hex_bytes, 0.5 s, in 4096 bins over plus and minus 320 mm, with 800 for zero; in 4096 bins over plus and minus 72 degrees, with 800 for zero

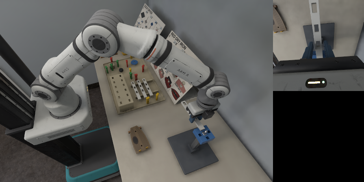R 238 589 305, -1 100 0, 95 1 31, 30. Base. Camera 811, -3 78 62, 100 4 0

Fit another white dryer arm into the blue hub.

8BE7DE73F800800800B07800800800
